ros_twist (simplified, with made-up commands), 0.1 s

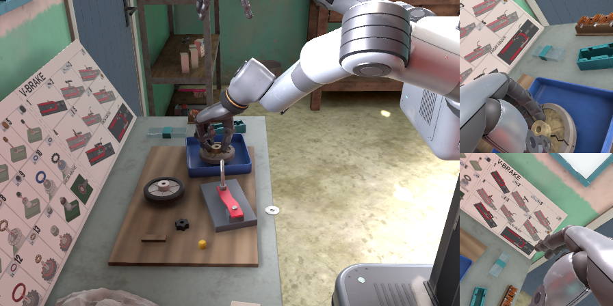R 575 -193 332, 0 0 -100, 100 0 0, 96, tips 17 -13 122, 29 106 123, 6 107 125, -18 107 121. L 597 -16 53, 0 0 -100, -91 41 0, 18, tips 16 -25 124, 25 -61 125, 6 -59 125, -14 -43 56. Camera 522 952 581, 4 -87 -49, -100 -3 -1

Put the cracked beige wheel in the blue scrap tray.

right_twist: {linear: {x: 0.000, y: 0.000, z: 0.000}, angular: {x: 0.00, y: 0.00, z: 0.00}}
right_gripper: {position: 0.096}
right_thumb: {thumb_x: 0.000, thumb_y: 0.000, thumb_z: 0.000}
right_index: {index_x: 0.000, index_y: 0.000, index_z: 0.000}
right_middle: {middle_x: 0.000, middle_y: 0.000, middle_z: 0.000}
right_ring: {ring_x: 0.000, ring_y: 0.000, ring_z: 0.000}
left_twist: {linear: {x: 0.000, y: 0.000, z: 0.000}, angular: {x: 0.00, y: 0.00, z: 0.00}}
left_gripper: {position: 0.021}
left_thumb: {thumb_x: -0.004, thumb_y: 0.019, thumb_z: 0.003}
left_index: {index_x: 0.000, index_y: -0.019, index_z: 0.001}
left_middle: {middle_x: 0.000, middle_y: -0.010, middle_z: 0.002}
left_ring: {ring_x: 0.000, ring_y: 0.000, ring_z: 0.000}
